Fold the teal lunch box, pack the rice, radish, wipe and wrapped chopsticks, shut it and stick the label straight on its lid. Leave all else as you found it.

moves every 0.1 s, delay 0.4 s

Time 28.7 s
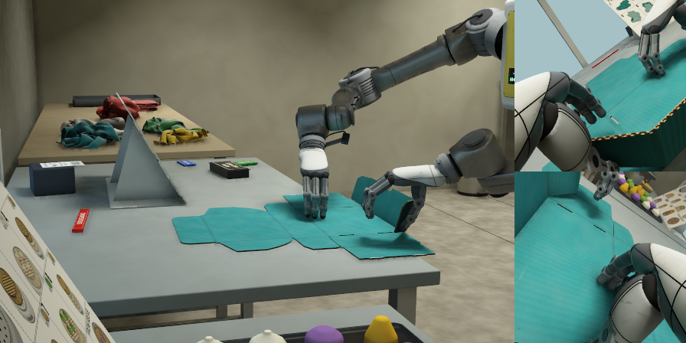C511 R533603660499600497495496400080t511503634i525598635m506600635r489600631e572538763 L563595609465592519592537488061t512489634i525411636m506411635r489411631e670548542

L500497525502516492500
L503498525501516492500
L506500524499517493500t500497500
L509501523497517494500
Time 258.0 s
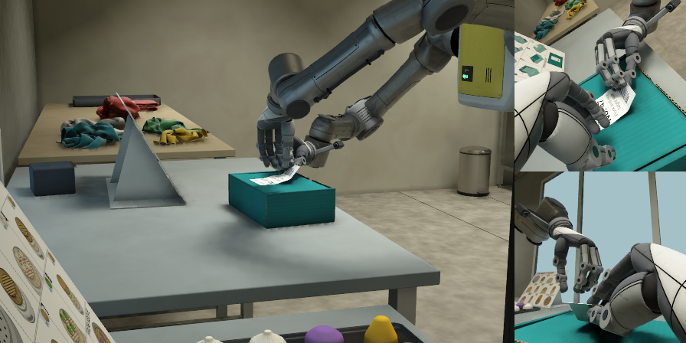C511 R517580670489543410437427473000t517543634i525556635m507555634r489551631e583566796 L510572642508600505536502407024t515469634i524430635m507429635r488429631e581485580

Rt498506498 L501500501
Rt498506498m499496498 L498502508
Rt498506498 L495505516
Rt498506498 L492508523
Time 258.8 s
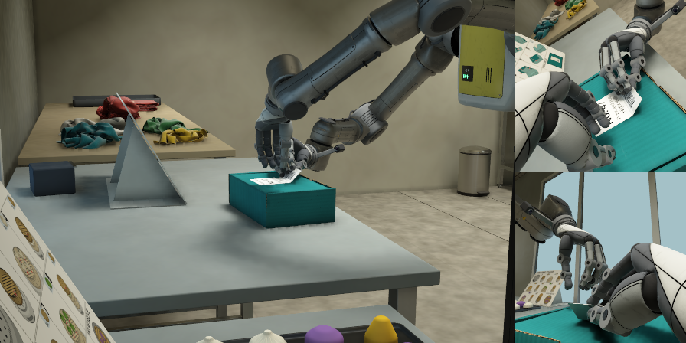C511 R517581670489543410437427473000t517543634i525556635m506555634r489553631e584567796 L508574647508600505536501407024t515469634i524430635m507429635r488429631e578487584

Rt498506498 L495509517
Rt498506498 L498509509
Rt498506498 L500509503
Rt498506498r500496498 L501508500
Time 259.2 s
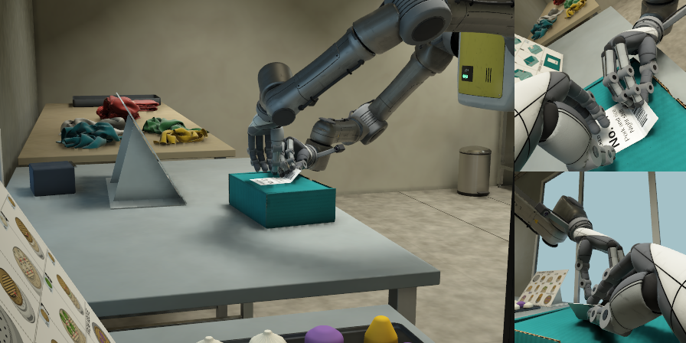C511 R517581670489543410437427473000t517543634i525556635m506555634r489552632e584567796 L504579659508600505536501407024t515469634i524430635m507429635r488429631e572491594

Rt498505499i500499500r500497498 L501506499
Rt499502499m500499499r500499499 L502505499
Rt500500499i500501500m500501500r500501500 Lm499500500
Rt500499500
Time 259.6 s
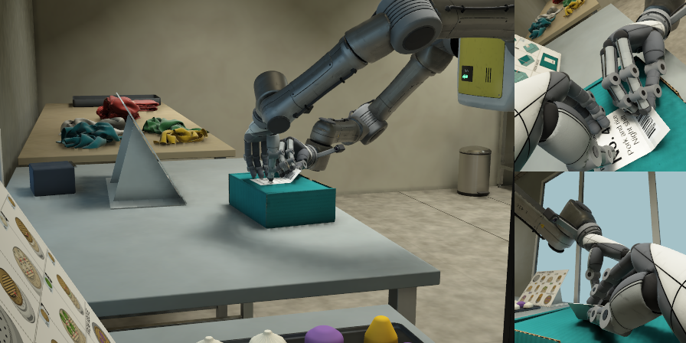C511 R517581670489543410437427473000t517543634i525556635m506555634r489552632e584567796 L502583662508600505536501407024t515469634i524430635m507430635r488429631e571495596

Ri500502500m500501500r500501500 Lm499499501
Rt500499500i500502500m500501500
Rt500498500i500503500m500503500r500502500
Rt499493500i500507500m500507500r500507500
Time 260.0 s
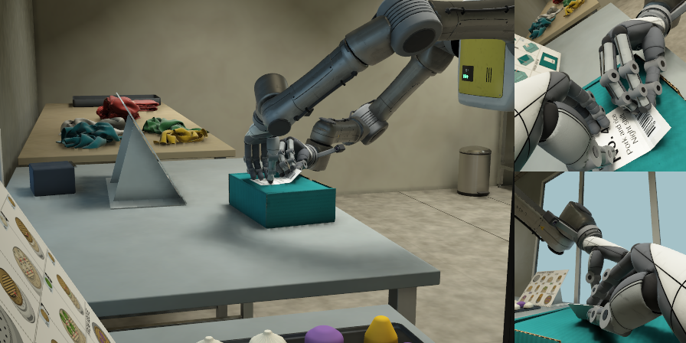C511 R517581670489543410437427473000t517542634i525557635m506556634r488554631e584567796 L502583662507600504536502407023t515470634i524430635m507430635r488429631e571495596

Rt499492500m500508501r500508499 Lm500498501
Rt499492500i500505501r500508499
Rr500507500
Ri500501500m500501500
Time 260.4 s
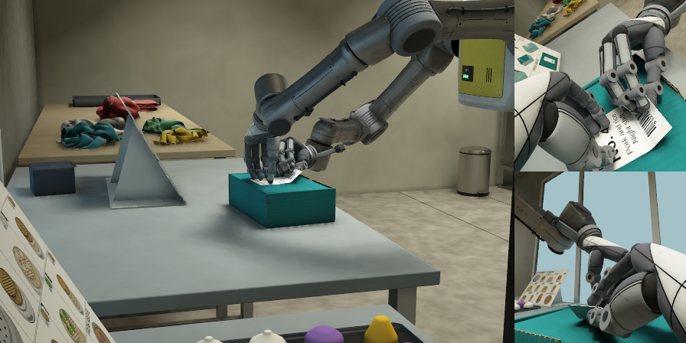C511 R517581670489543410437427473003t517540634i525559635m506558634r488555631e584567796 L502583662507600504536502407023t515470634i524430635m506430635r488429631e571495596

Rm500501500
hold
Rt500501500 Lm501498502
R502499501
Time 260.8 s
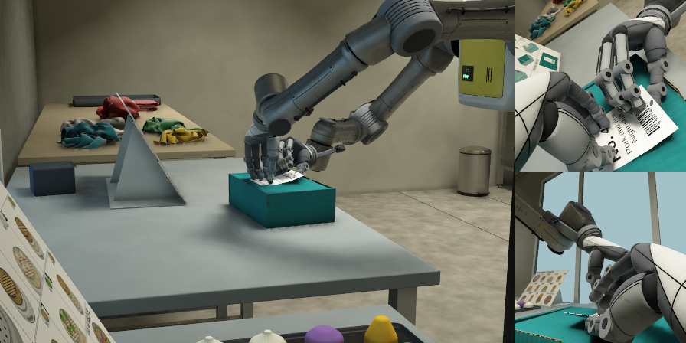C511 R517581670489542410437427473018t515531634i525566636m506565635r488564631e584567796 L502583662507600504536502407023t515469634i524430635m506430635r488429631e571495596

R507497504t500502500 Lm501497502
R513495508t500502500 Lm500497502
R516493511502498501500 L501504499500500500500t500501500
R515493513505496503500 Lm499496502
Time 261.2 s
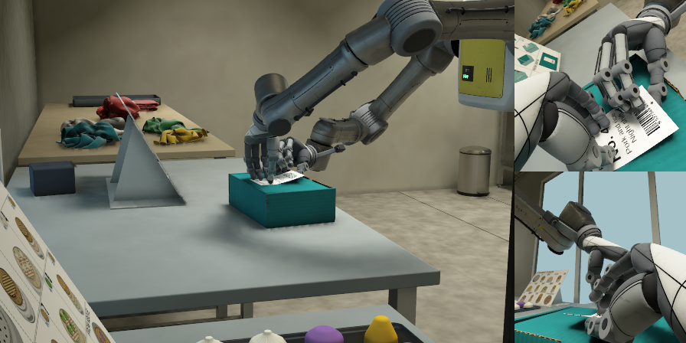C511 R517581670489542410437427473019t515531634i525566635m506566635r488567631e584567796 L502583662507600504536502407023t515469634i524430635m507430635r488429631e571495596

R508494511507494504500t500504499i499498499m500499499r500496500
R501496509509493505500t500501500i499500500m500499500r500499500
R496497508509494505500i500501500
R494497507509494505500 Lm500496502
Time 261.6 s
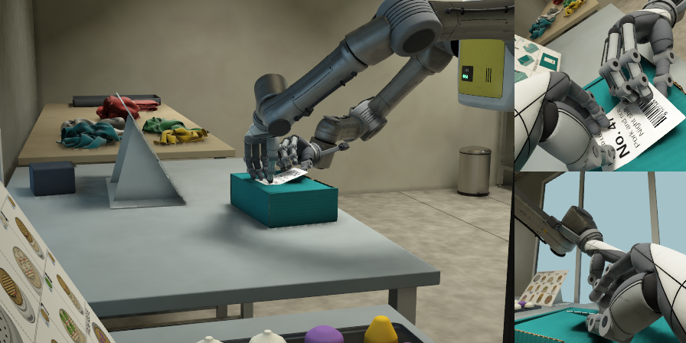C511 R522579674489544411439427471016t516534634i525566635m506566635r488567631e582561803 L502583663507600505536502407022t515468634i524430635m507430635r488429631e571495596

R494497507510493505500t500502500i500499500
R494497507510494505500t500500501i500501500
R495498507509494505500t500500501i500500501 Lt500502500
R495498507509494505500t500501500
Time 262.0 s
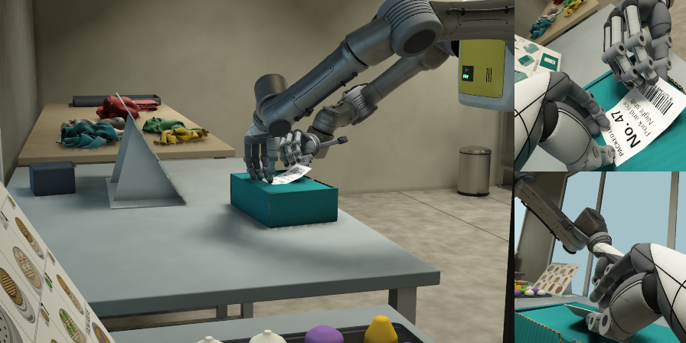C511 R522578678493554416447427457014t516535634i524566635m506565635r488566631e575549808 L502583663507600505536502407023t515469634i524430635m506430635r488429631e571496596

R495498507510493505500t500501499i500499500
R495497506510493506500 Lt500502501m500495502
R495497506510494506500e484471498
R495498507510494505500i500499500m500499500e484471496
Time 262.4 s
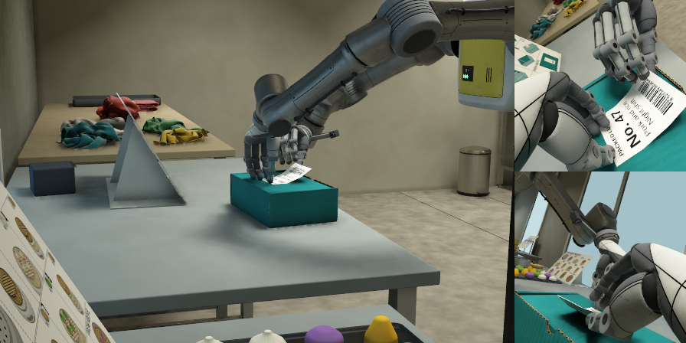C511 R520578682496565424458430442014t516535635i525566636m506565635r488566631e568538810 L502583663507600505536502407023t515469634i524430635m506430635r488429631e571496596

R494498507510494505500t500503499i500498499r500499500e487475496
R495498507510494505500t500499500i501500500r501500500e489478496
R496498506509494505500t500501500i500499500r500499500e489477495 Lm500495502
R496498506509494505500t500504499i500498499m500498499e490480494
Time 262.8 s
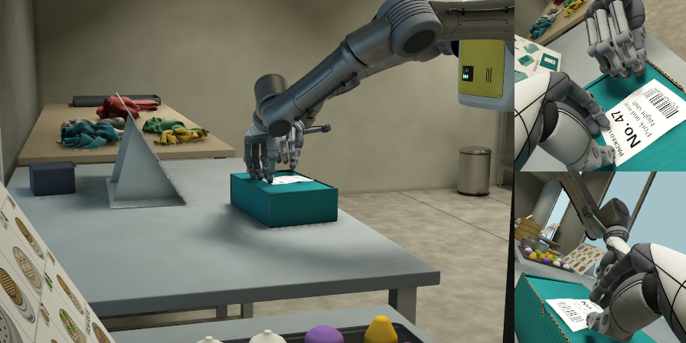C511 R517578685496574433468436430012t516536634i525565635m506565635r488566631e563529810 L502583662507600505536502407023t515469634i524430635m506430635r488429631e571496596

R495501505509494505500t500507498i499496499e493486495
R496506505509495505500t500506498e494492494 Lt499503501
R498512503506497503500t500503499e496503493 L502503499
R500515501t499494502i501503501m500502501e499511495 L503503499
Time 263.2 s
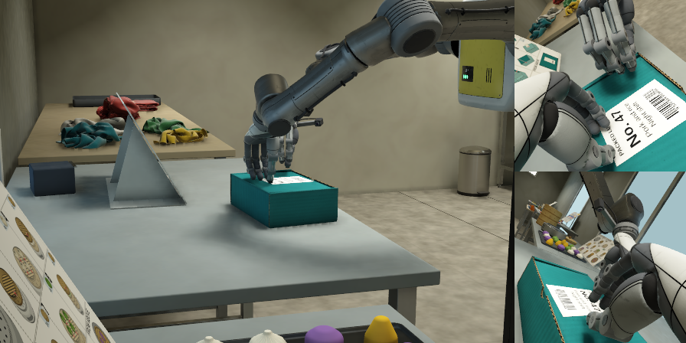C511 R515578689496583445481445419011t516537634i525564635m506564635r489565631e557515808 L502583662507600505536502407023t515469634i524430635m506429635r488429631e571495596

R501513500e501514496 L507503501t499504500
R501509499e501511497 L513503503
Rt499493502e500510496 L517504505
R502506498t498490503 L519504505t500499500
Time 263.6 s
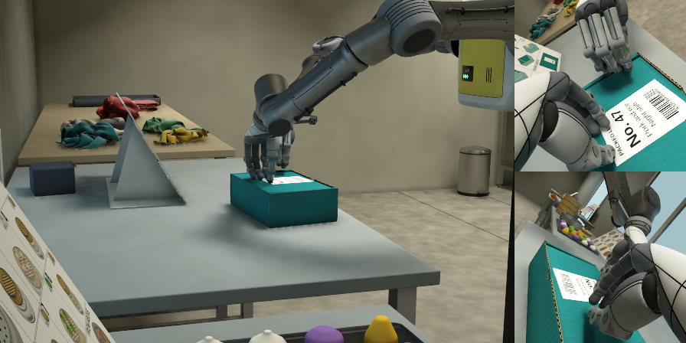C511 R513582691494588453489453412002t518543632i524561634m506563634r488565631e556515806 L502583662507600505536502407023t515468634i524430635m506429635r488429631e571495596

Rt498488504 L519504505t500498500
Rt497486504 L519504505t500497500m501497502
Rt497484505 L520504506
Rt497483505 L520504506m501498502
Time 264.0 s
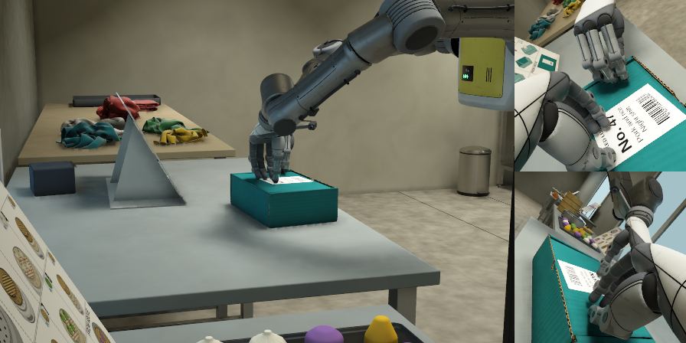C511 R513584692494588453489453412003t518545631i525564635m506564635r488565631e556516807 L507583664506600505536502407027t515472634i524430635m506428635r488429631e572493593

Rt497481505 L522504507
Rt496480504 L525503507
R501506498t496479504 L519498505
R501504498t496478504 L509491501m500497501
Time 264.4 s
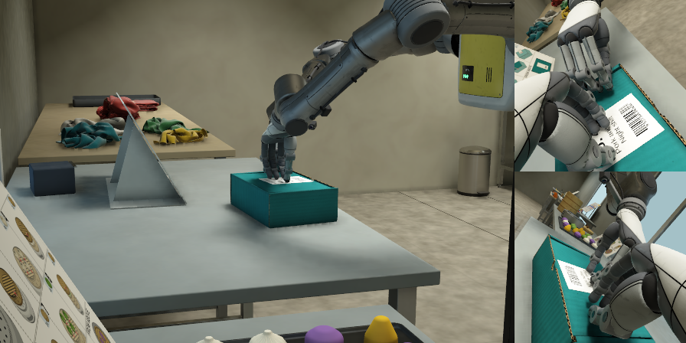C511 R513584692494588453489453412003t518544632i525564635m506564635r488565631e556516806 L514584667506600505536502407024t515469634i524430635m506428635r488429631e574491591

R502496498t496477504 L502482493m500499500
R501486499t496476504i500501500r500501500 L502475484500499500500t500501500i500499500m500502499
R501478504t496479502e500484505 L504473471499497501500m500502499r500499500
R501473510e504485510 L506473459498495502500
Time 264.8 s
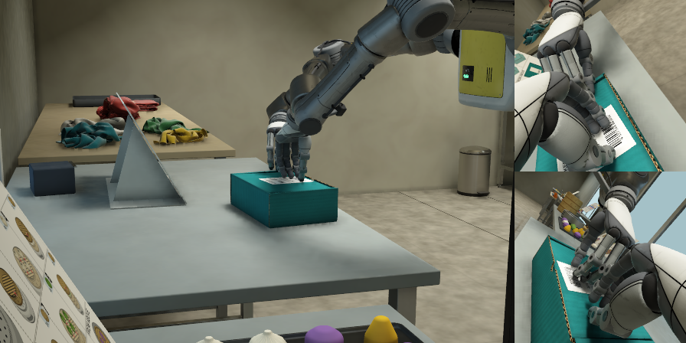C511 R513583691494588453489453412005t517543633i525564635m506564635r488565631e556516806 L522583670507600505536502407025t515469634i524430635m507427637r488429631e575487589

R499474518t501508498i500503500m500503500r500503500e510495515 L507474453498495502500t500502500i500498500m500499499r500498500
R496478528t503515498i500501500m500502500r500501500e515502519 L507475452499495501500t500501500i500499500m500500499r500499500
R494482534t502511498i500504500m500505500r500504500e518504521 L505476452499495501500t500502500i500498500m500498500r500498500
R493483535t501506499i500502500m500502500r500502500e517503519 L505477452498495502500t500501500i500499500m500499500r500499500
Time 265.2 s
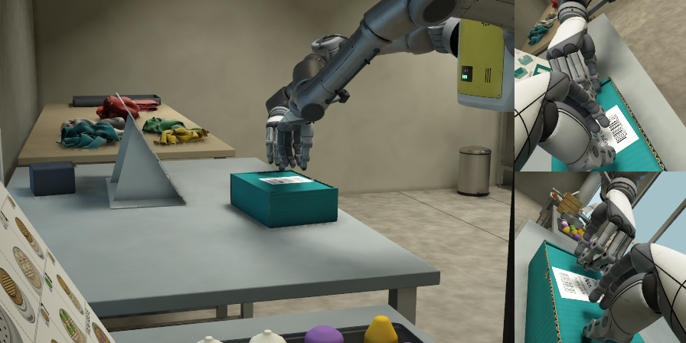C511 R512577693494588453489453412029t513519637i525565635m506564635r488565631e557509809 L523573660505600504539501408025t515470634i524429635m507428636r488428631e582477581

R493483535t500498499i500505500m500505500r500505500e516502517 L505477455498495502500t500502500i500498500m500498500r500498500
R494483536t500499500i500502500m500501500r500501500e515501515 L505479458498496501500
R494484533t499496500i500504500m500504500r500504500e513497513 L503484470499497500500
R494486529t499496500i500504500m500504500r500504500 L502492484499498500500
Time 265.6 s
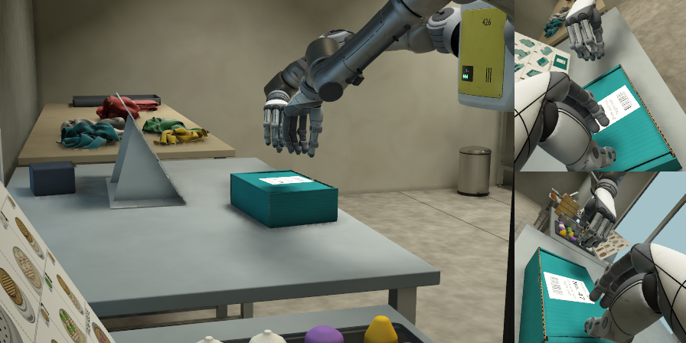C511 R510568705494588453489453412020t515531635i525568635m506568635r488569631e564508819 L525562639502600502547501412028t515472634i524427635m507427635r488426631e596469569

R496491517 L501498494
R499497506
hold
hold
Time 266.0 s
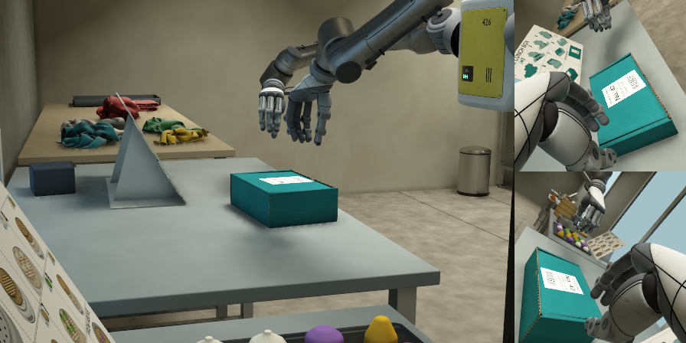C511 R507561720493588453489453412026t515529634i525572635m506572635r488572631e571506826 L526554624500600501552501414031t515473634i524426635m507426635r488425631e604465563

hold
hold
hold
R502499500
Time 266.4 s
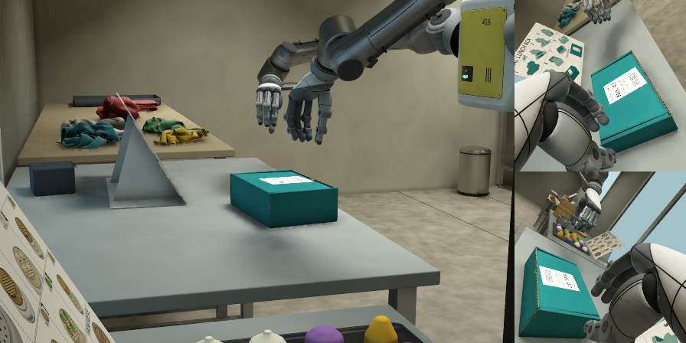C511 R506560723494588453489453412032t515526634i525574635m506575635r488575631e572506826 L526554623500600500552500414031t515473634i524426635m507425635r488425631e605465563

L501499500
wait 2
R505506489t500502500m500499500r500499500 L498505514500501500500
R510512478t500503500r500497500 L494512529501501499500t500501500i500499500m500499500r500499500
R513517472t501507499i499497500m500498500r500496500 L491516537501501499500
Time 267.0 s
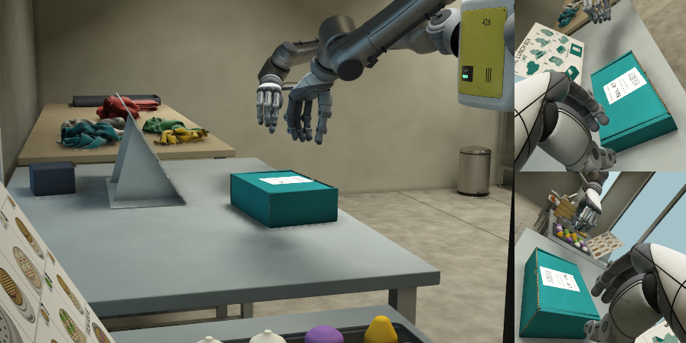C511 R507559723494588453489453412032t515526634i525574635m506575635r488575631e572506826 L526554623500600500552500414031t515473634i524426635m507425635r488425631e604465564

R514518469t500503500i500498500m500497500r500498500e486507485 L491518541501502499500
R515518467t501504500i500496500m500495500r500496500e483504482 L492519543501502500500t500501500i500499500m500499500r500499500
R516518467i500496501m500495500r500496500e482501481 L492518543501502500500
R516518467t500503500i500496500m500495500r500495500e481503478 L492518543502502500500t500501500
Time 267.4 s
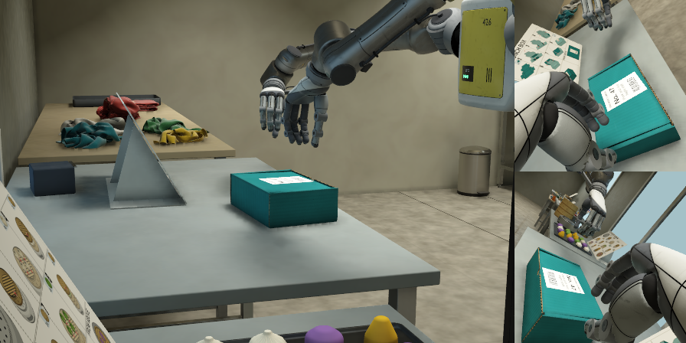C511 R510564715494588454489453412028t515529634i525574635m506574635r488572631e569508823 L524559633501600501551500414033t515474634i524425635m507425635r488424631e597467569

R514518469t500503500i500495500m500495500r500495500e480500476 L491518543502501500500t500501500i500499500m500499500r500499500
R512517476500499501500t500503501i500495500e483499479 L492519540501501500500
R508516484t500501500i500499500m500499500e489504485 L492519535501502500500
R505515492500500500500t500506498i499496499m500498499 L495520525
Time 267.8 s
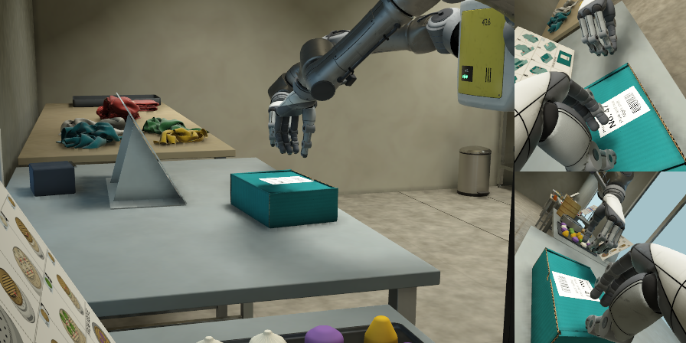C511 R516573701495588453489453412019t516533634i525569636m506568635r488568631e562508816 L519567652503600503548501412034t514474634i524424635m507424635r488423631e584473580

R502514498t500502500i500498500m500499500 L498521515
R502513499i500499500 L500519507
R502510499t500498501 L500515502
R502508499 L501511499
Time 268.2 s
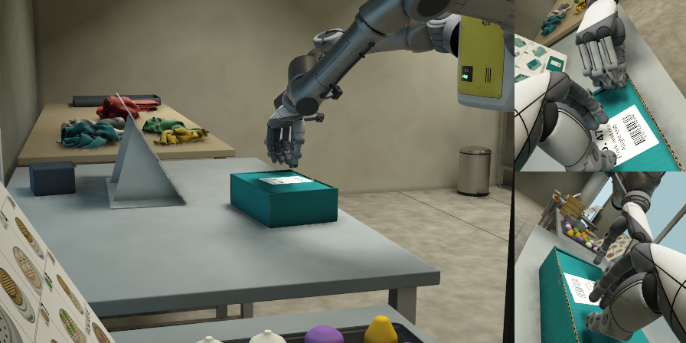C511 R519581693495588453490453412011t516537634i525565635m506564635r488564631e557509809 L516576668504600504546501411036t514475634i525423635m507423635r488422631e575481591

R502507498t499493502 L501508498
Rt498490503 L500504499
R502506497t498488503
Rt498487503 Lm499499500
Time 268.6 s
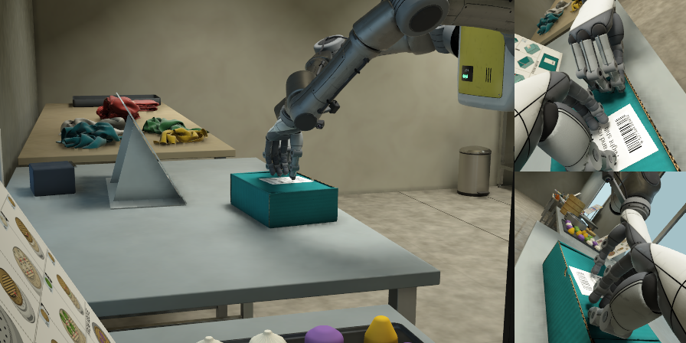C511 R519584694494588453490453412003t518544632i525564635m506564635r488564631e558513809 L515584670504600504546502411036t514475634i525423635m507423635r488422631e573487592

Rt497485504
Rt497484504
Rt497483504 Lm500499501
Rt497482504
